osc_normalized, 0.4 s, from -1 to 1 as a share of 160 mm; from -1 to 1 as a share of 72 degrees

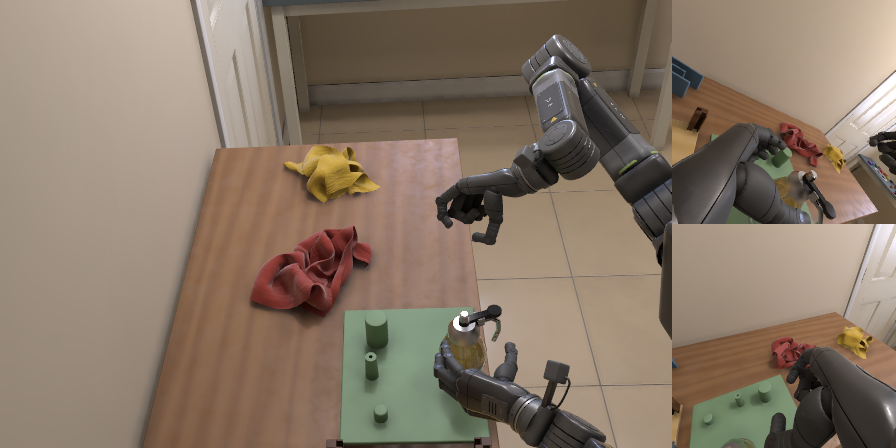R 419 -226 270, 46 34 -82, 61 -79 2, 25, tips 17 19 106, 17 74 108, 6 44 74, -10 40 66, -21 39 59. L 439 -54 190, -21 -95 -25, -98 21 1, 83, tips 15 2 125, 21 -95 126, 5 -96 126, -13 -96 122, -27 -95 107. Camera 711 711 1164, -7 -75 -66, -98 16 -8

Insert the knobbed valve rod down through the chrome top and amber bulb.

done
